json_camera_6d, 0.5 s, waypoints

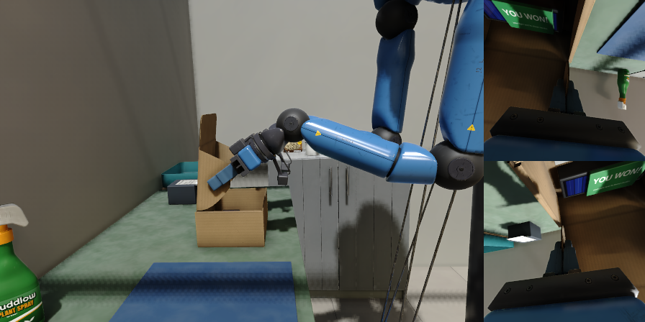R -29 22 974, -78 58 24, -17 16 -97, 6. L -62 51 779, -78 58 23, -16 16 -97, 6. Base. Camera 329, -6 -99 -16
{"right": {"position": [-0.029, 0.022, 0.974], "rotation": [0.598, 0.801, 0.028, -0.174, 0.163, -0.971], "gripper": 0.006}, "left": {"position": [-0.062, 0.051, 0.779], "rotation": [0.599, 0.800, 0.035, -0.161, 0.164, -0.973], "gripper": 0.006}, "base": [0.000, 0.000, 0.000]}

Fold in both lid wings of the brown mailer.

{"right": {"position": [-0.010, 0.044, 0.973], "rotation": [0.301, 0.950, 0.082, -0.209, 0.150, -0.966], "gripper": 0.000}, "left": {"position": [-0.041, 0.073, 0.781], "rotation": [0.309, 0.941, 0.136, -0.124, 0.182, -0.975], "gripper": 0.000}, "base": [0.000, 0.000, 0.000]}
